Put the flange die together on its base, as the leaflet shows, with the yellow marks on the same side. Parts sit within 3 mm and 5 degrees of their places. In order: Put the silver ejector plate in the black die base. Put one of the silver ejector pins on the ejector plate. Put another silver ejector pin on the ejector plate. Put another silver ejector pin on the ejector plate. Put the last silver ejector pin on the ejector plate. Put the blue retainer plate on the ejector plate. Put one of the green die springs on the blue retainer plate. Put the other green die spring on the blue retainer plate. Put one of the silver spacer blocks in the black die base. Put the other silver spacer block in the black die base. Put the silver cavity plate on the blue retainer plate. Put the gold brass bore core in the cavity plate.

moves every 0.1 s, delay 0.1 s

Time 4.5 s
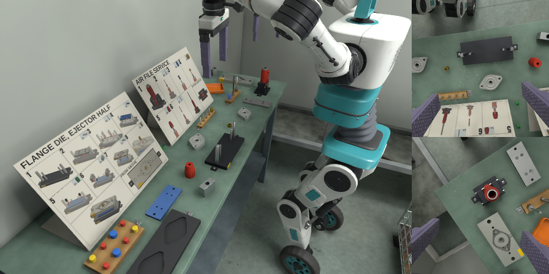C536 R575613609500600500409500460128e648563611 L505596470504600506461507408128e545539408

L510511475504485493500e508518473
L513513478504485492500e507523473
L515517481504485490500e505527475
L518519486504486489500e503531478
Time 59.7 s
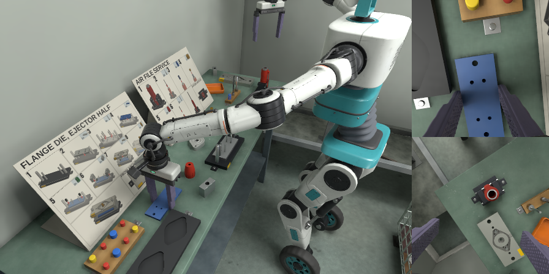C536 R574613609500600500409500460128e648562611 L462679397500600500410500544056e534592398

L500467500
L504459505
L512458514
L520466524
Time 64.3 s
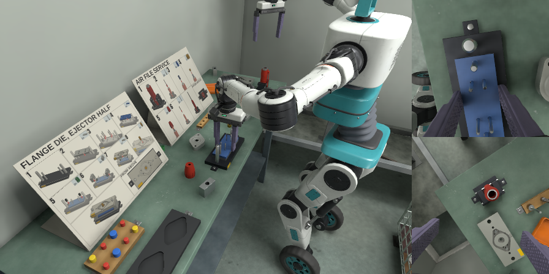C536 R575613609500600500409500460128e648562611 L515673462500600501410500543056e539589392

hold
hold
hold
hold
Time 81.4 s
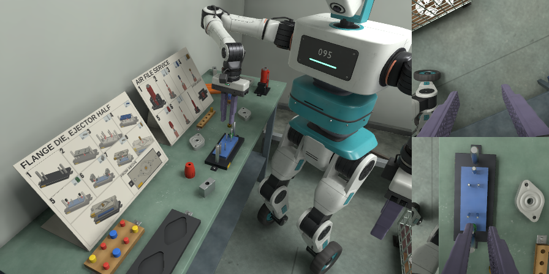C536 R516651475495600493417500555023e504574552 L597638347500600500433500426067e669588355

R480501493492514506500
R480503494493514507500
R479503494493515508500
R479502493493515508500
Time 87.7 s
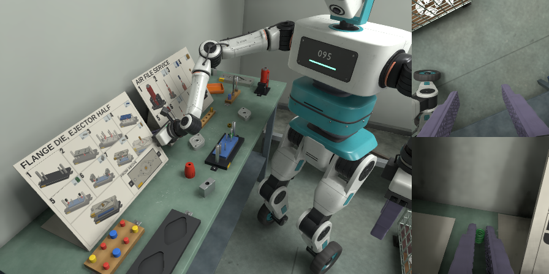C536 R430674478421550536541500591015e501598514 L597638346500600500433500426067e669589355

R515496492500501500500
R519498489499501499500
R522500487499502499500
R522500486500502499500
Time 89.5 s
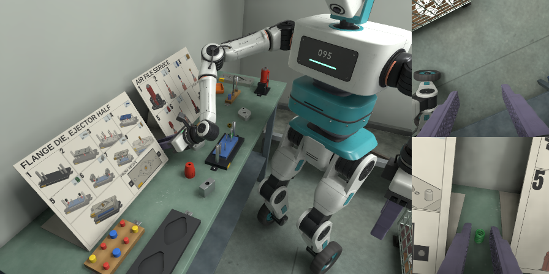C536 R446675468423552537544500590030e503599506 L597638346500600500433500426067e669588355

R500501500498500496500
R500501501496500492500
R499501501494500488500
R499502501493500486500
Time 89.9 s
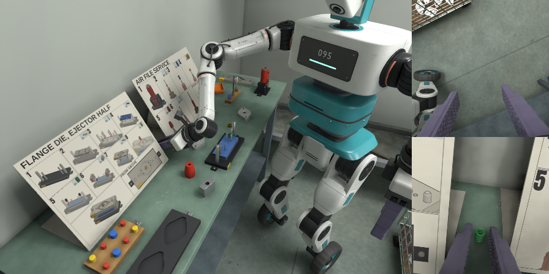C536 R447675468427558536544500590027e502597509 L597638346500600500433500426067e669588355

R500502500493500485500
R501501500493500484500
R500501500492500484500
R501501500492500485500
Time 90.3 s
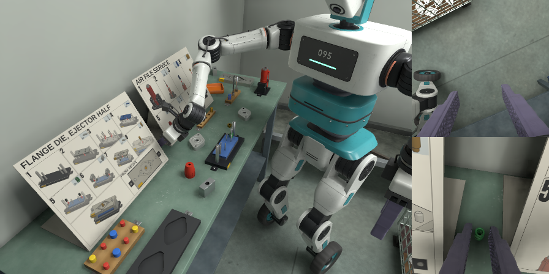C536 R446676469443577529544499590027e500593516 L597638346500600500433500426067e669588355

R501501500492500485500
R501500500492500485500
R501501500492500485500
R502502499493500485500
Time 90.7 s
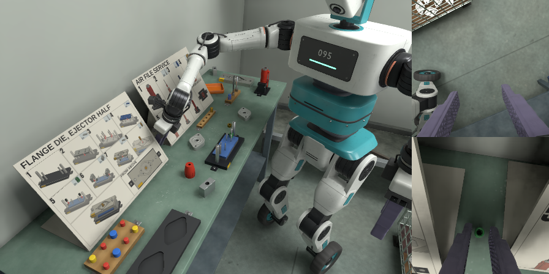C536 R447676469463591518544500590027e499592523 L597638346500600500433500426067e669588355

R501504500495500490500
R500506500497500495500
hold
R500502500
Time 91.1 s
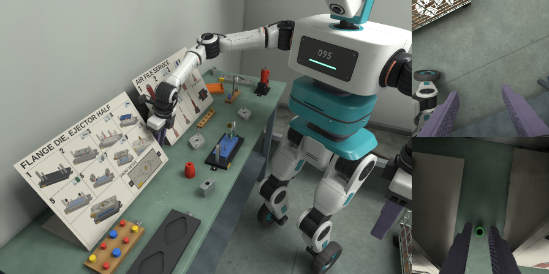C536 R447678469478597511544500590027e500594524 L597638346500600500433500426067e669588355

hold
hold
R500500500500500500473
hold
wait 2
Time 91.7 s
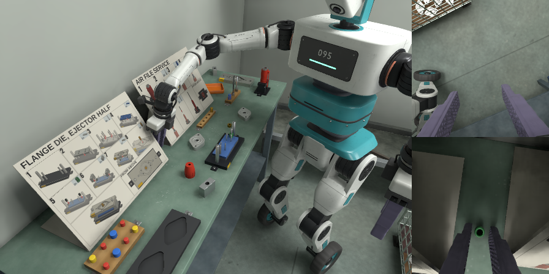C536 R447678469478597511544500590027e500594524 L597638346500600500433500426067e669588355

hold
hold
R500499500
R500494500
R500486500e499490502
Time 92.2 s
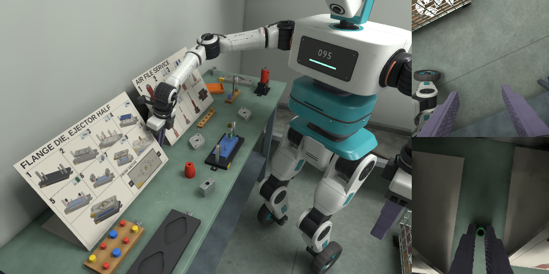C536 R447678469478597511544500590014e500594524 L597638346500600500433500426067e669588355

R500472500
R500460500
R501453500
R501450500
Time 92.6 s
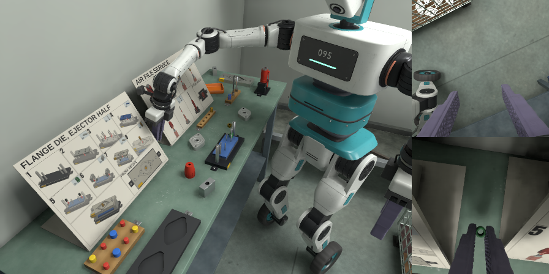C536 R447666468478597510544501590014e499588526 L597638346500600500433500426067e669588355

R506451498
R512455497
R515467496501497500500
R515480496501493500500
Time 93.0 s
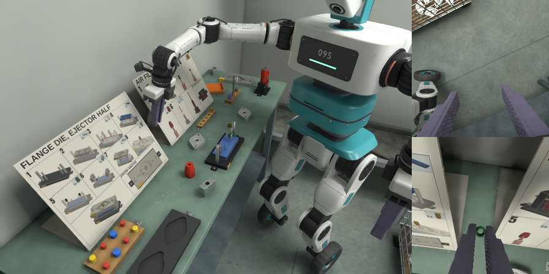C536 R450645468478597510544500590014e499578528 L597638346500600500433500426067e669588355

R515488496500488500500
R515492495500484499500
R516495494500482499500
R517497494500482500500
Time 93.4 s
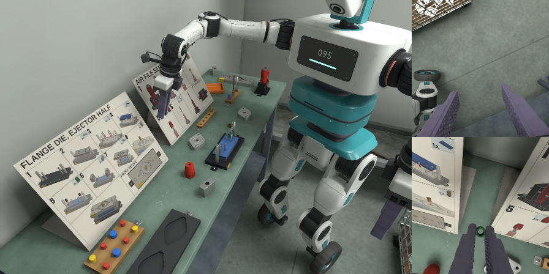C536 R457638466476597507527500596014e500576531 L597638347500600500433500426067e669588355

R519498494500482500500
R520500494500482499500
R522502493500483499500e501498508
R523504493500483499500e501498507
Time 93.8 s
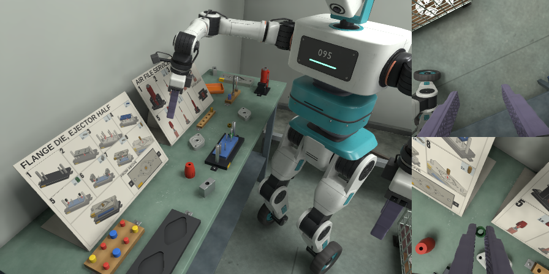C536 R465637463475597500499500600014e500576536 L597638346500600500433500426067e669588355

R524504493500482500500
R525505493500482500500
R525505492500482499500
R525505492500482499500
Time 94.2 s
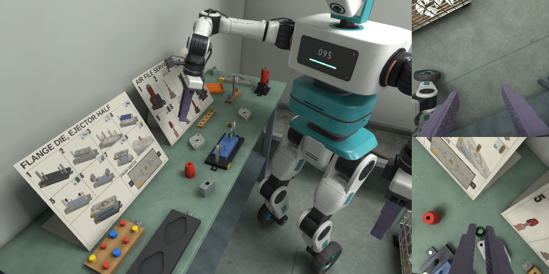C536 R476639460476597493472500596014e500575539 L597638346500600500433500426067e669588355

R525505493500482499500
R525505493500482499500
R525505493500482500500
R525505493500482500500
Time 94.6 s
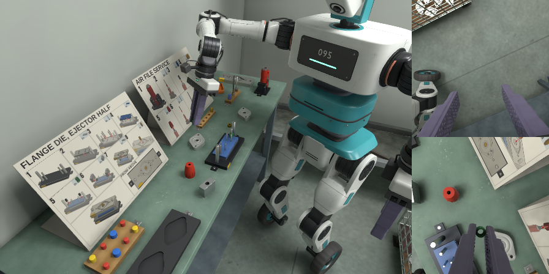C536 R487641457479597487446500584014e500577541 L597638346500600500433500426067e669588355

R525505493500482499500
R525505493500482499500
R524505493500482500500
R523506493500483500500e499500499
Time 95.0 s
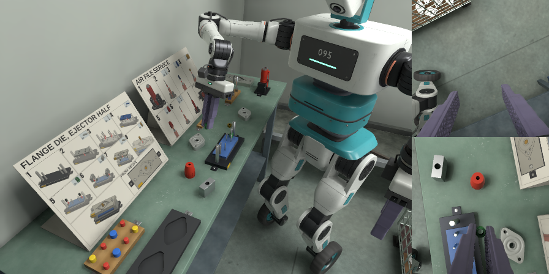C536 R499643454484597482425500566014e500578541 L597638346500600500433500426067e669588355

R520510494500484500500e499501499
R516515496500487499500
R512522497500492499500
R507526498
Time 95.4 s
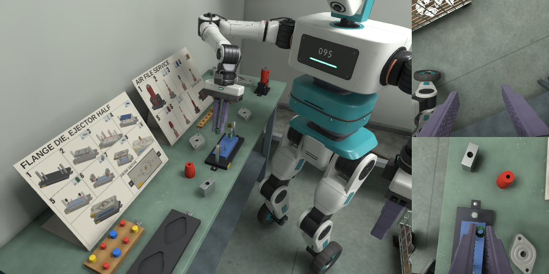C536 R508648451489597479411500546014e500579539 L597638346500600500433500426067e669587355

R503523499
R501516500
R500507500
R500502500
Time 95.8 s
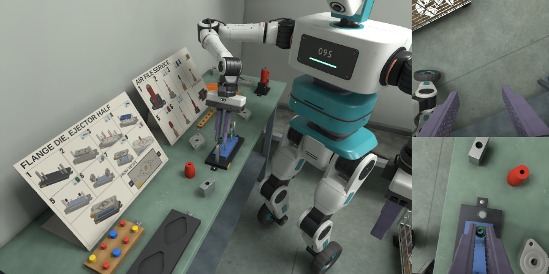C536 R509657451490597478410500543014e500584538 L597638346500600500433500426067e669587355

hold
hold
R500502500
R500504500
R500504500
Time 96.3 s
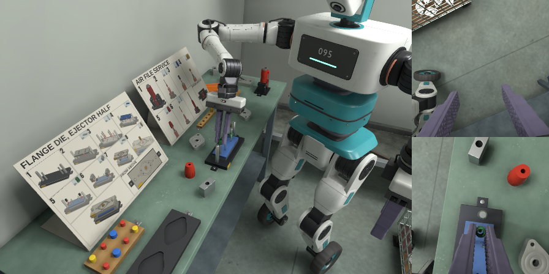C536 R510658451490597478410500543014e500585538 L597638346500600500433500426067e669587355

R500504500
R500503500
hold
hold
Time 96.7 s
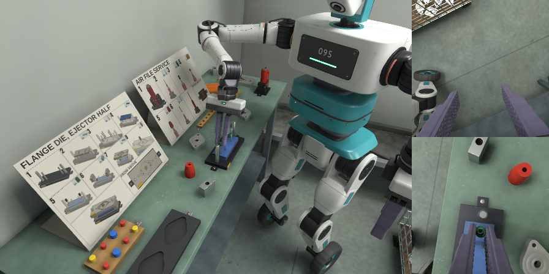C536 R510660451489597478410500543014e500585538 L597638346500600500433500426067e669587355

R500505500
R500511500
R500518500
R500521500
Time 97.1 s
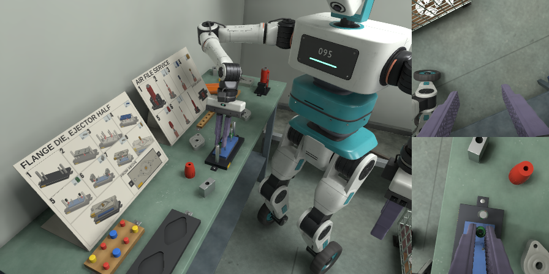C536 R510662451490597478410500543014e500587538 L597638346500600500433500426067e669587355

R500516500
R500509500
R500504500
hold
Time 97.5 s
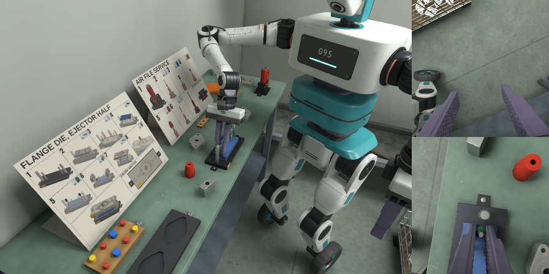C536 R510669451490597478410500543014e500590537 L597638346500600500433500426067e669587355

R500501500
hold
R500501500500500500514
R500501500500500500513
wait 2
R500499500
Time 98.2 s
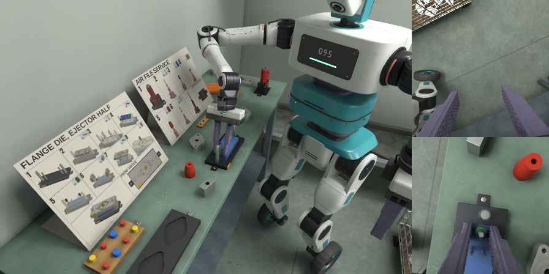C536 R510670451489597478410500543028e500590537 L597638346500600500433500426067e669587355

R500493500e499492501
R500485500e499489502
R500472500
R500462499500500500540
